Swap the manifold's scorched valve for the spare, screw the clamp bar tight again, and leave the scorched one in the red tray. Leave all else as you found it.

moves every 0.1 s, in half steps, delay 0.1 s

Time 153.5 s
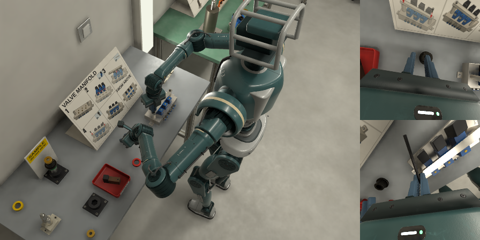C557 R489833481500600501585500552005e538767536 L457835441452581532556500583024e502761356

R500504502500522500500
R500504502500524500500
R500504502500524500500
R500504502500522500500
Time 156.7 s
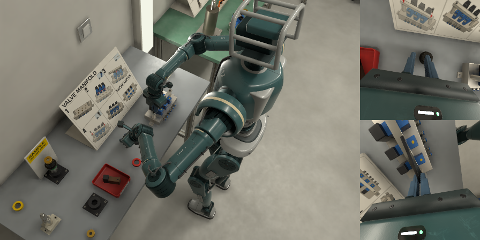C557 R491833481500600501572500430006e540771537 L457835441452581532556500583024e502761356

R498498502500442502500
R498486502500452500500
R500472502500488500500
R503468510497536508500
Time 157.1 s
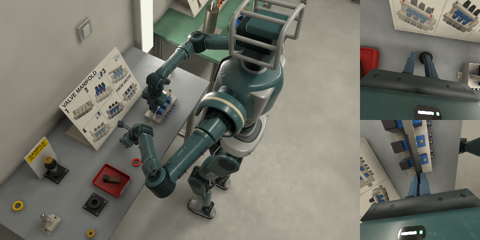C557 R491830481500600501588501452004e540769538 L457835441452581532556500583024e502761356

R507468518491574517500
R507470522485588519500e531520550
R507470524483590519500
R509472523479590517500
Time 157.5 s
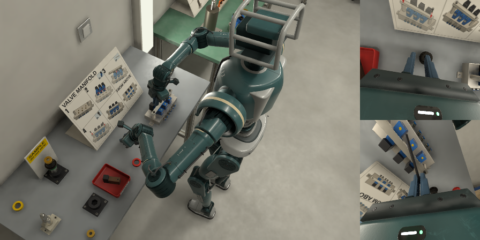C557 R492824485487599496551504414004e544770545 L457835441452581532556500583024e502761356

R509474523475590516500 L504494504502502498500
R510478527471590514500 L526468528509512483500
R510478529469588514500 L549440553518524471500
R512480529465586512500 L562428564522530465500
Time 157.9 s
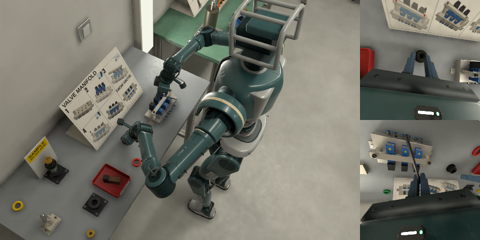C557 R494817491468594491479483404004e555778557 L462828447465584542562488577024e502758355

R512482529461586512500 L566424564524530462500
R512484531457584511500 L564422566524530460500
R512484531454582509500 L564420564524532462500
R512482531450578509500 L566420564524532462500
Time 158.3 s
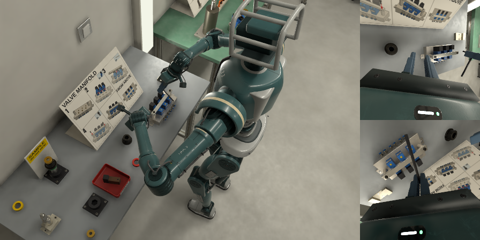C557 R497813498453587486430454445004e567788561 L476811461500579561570457557024e500756357

R512484529450572509500 L566422564524530460500
R507490520470544504500 L568438570526530460500
R502498506490516501500 L573462574526532462500
L566498570522528467500e472548558
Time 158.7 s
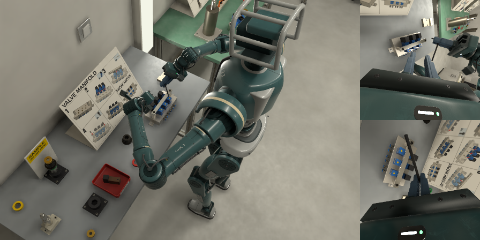C557 R499811502445582484420443483004e576794562 L489799474531565570566432533024e495760362

L554522561516520473500e479548555
L537522542511512483500
L521514521505506492500
L508506507502502496500
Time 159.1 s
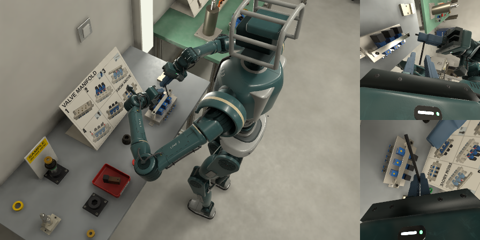C557 R499811502445582484420443484004e576794562 L500802486551549570556419516024e490770374

hold
L500500500500500500500
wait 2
L515504509
L527510518502502498500
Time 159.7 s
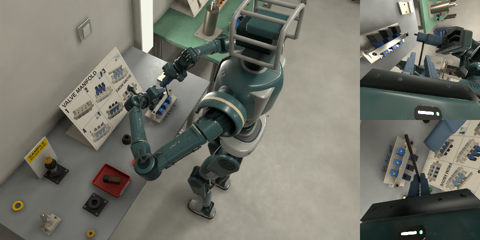C557 R499811502445582484420443483004e576794562 L500802486552549570556418516024e490771375

L527512522
L519514521
L517514521
L515514519500500500476
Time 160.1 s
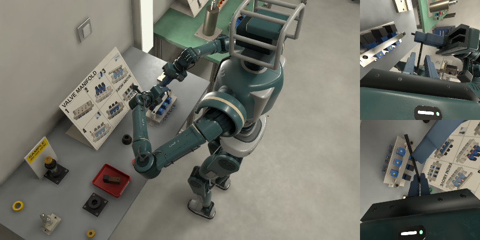C557 R499811502445582484420443483004e576794562 L505804491553548570555418514024e490773378

L509508511
hold
L500500500
hold
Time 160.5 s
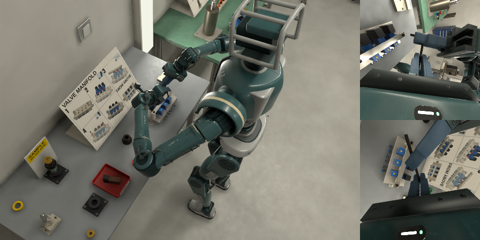C557 R499811502445582484420443483004e576794562 L507806493553548570555418515005e489775380

hold
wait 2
R500500500500500500519
hold
hold
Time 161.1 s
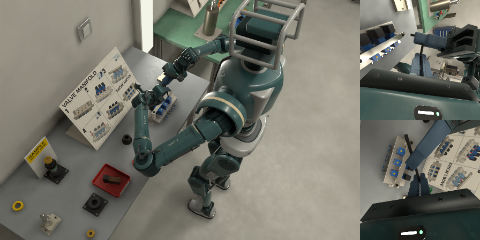C557 R499811502445582485420443483008e576794562 L507806493553548570555418515005e489775380

hold
hold
hold
R517480509
R548446525502498500500
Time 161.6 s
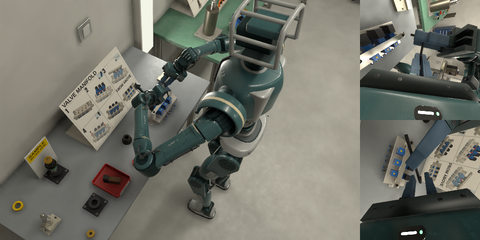C557 R499811502445582485420443483023e577794563 L507806493553548570555418514005e489775380

R565448552508494502500
R565488582516490501500
R560520600520486501500
R559532607522486501500
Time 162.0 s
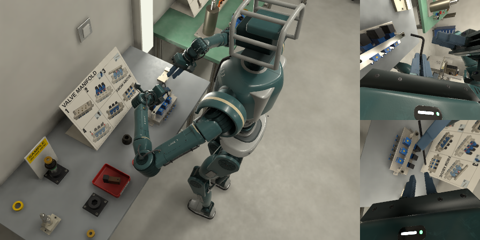C557 R510803514445582487421443477023e587789571 L507806493553548570555418514005e489775380

R557540607522486501500
R556546603522486499500
R554554599522486499500 L502508526503504512500
R550562597522486501500 L502522572506514534500
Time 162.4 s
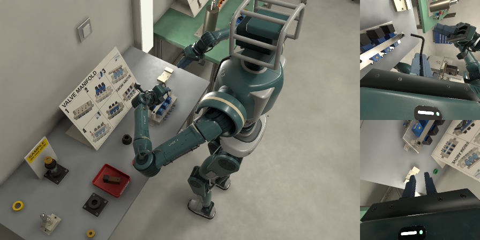C557 R523812537445583495425448459023e614779582 L507806493553548570555418514005e489775380

R548568595522486499500e579434507 L502532604509524548500
R548572593522486499500 L501534612509526552500
R548572591522486499500 L501536610509528552500
R550572589522486497500 L501540608507530552500
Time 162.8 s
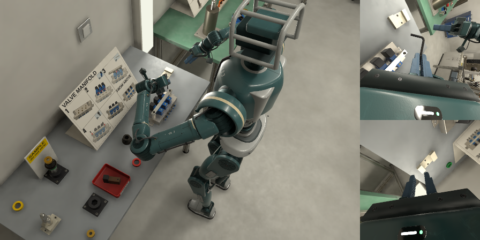C557 R533826558446584503430457443023e632765583 L507812513547559565578438500005e484778401

R538556570516490497500 L500546600507530550500
R516526533508496500500 L499552588505530544500
L497558574504530540500
L496564566502530538500
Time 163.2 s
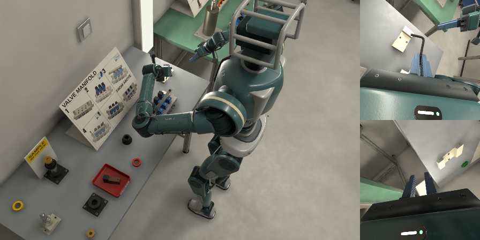C557 R541838573446584509435465433023e637760583 L507824537537573557593473475005e486778432

L496564560502528536500
R500500500 L497560554502526532500
L496548540500520526500
L497530524499512516500
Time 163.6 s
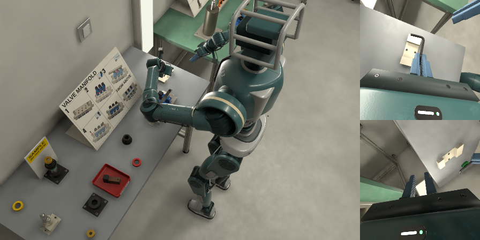C557 R541838573446584509434465433023e637760583 L507836548530580552590494457005e492779445

L497514512500506508500
hold
hold
hold
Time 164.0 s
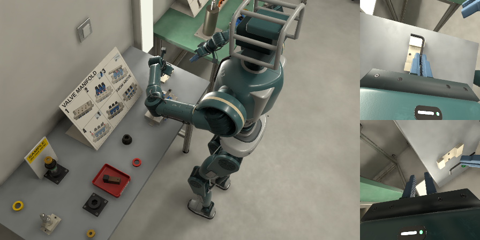C557 R541838573446584509434465433023e637760583 L506840552527583550588501452005e495779451

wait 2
L502522502
L506544506500500498500
L506548506
L504538504
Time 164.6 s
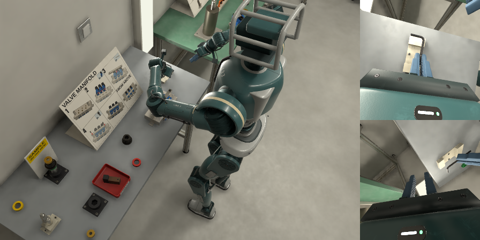C557 R541838573446584509434465433023e637760583 L507846553527582550587500452005e499782453

L500526502
L500518500
hold
hold
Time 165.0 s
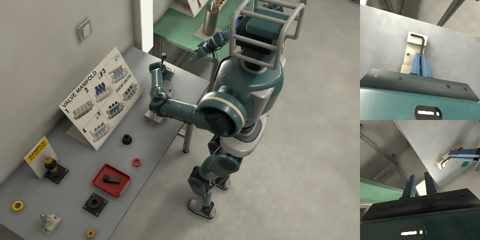C557 R541838573446584509434465433023e637760583 L507851553527582550588500452005e501784454

L500504498498500500517
hold
hold
hold
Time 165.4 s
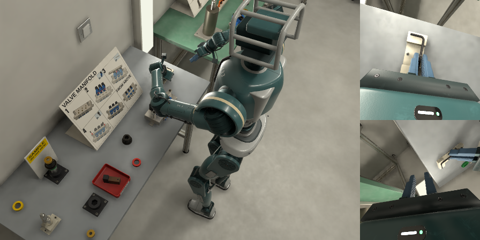C557 R541838572446584509434465433023e637760583 L508851553527582549588500452018e501784454

R500500500
hold
L496494498
L489456487
L484414471500498500500
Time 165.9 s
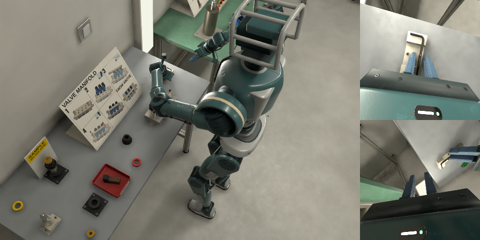C557 R541838573446584509434465433023e637760583 L507850552527583549588500452022e498782452

L485400457498486500500
L493404446498472500500
L502410436498460500500
L505420426498454500500
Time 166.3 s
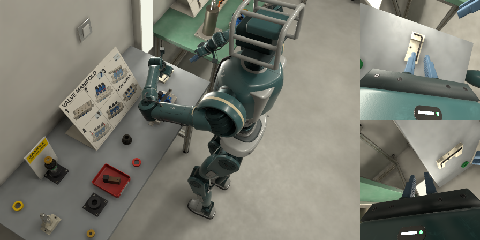C557 R541838572446584509434465433023e637760583 L505831544521583551592500462022e487775441

L507440413500450500500
L508460401502448500500
L507474393504450500500
L508482397506454500500
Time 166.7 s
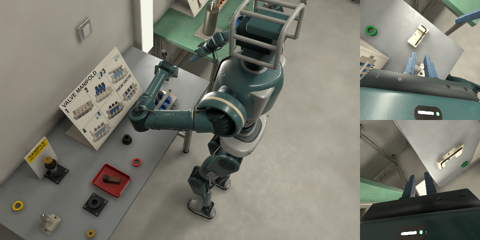C557 R541838572446584509434465433023e637760583 L506817522498583556600501502022e480770418

L506492438504472500500
L503498480500490500500
hold
hold
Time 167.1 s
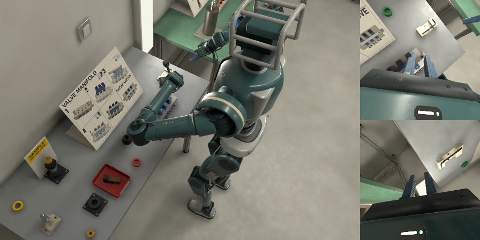C557 R541838573446584509434465433023e637760583 L507815511488581557598501519022e480772412

hold
hold
hold
hold
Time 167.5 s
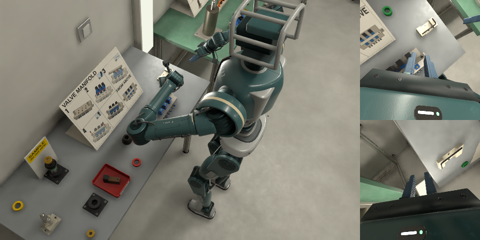C557 R541838572446584509434465433023e637760583 L507815511488582557598501519022e480772412

hold
hold
hold
hold
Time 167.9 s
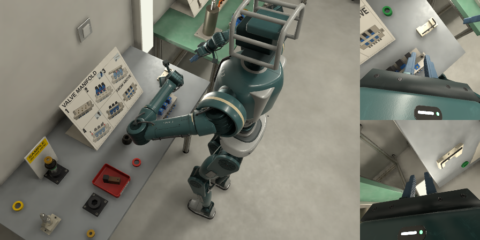C557 R541838572446584509434465433023e637760583 L507815511488582557598501519022e480772412

hold
hold
hold
hold
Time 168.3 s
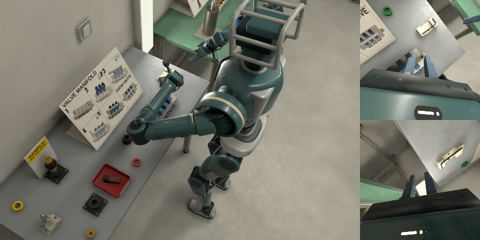C557 R541838572446584509434465433023e637760583 L507815511488582557598501519022e480772412

done
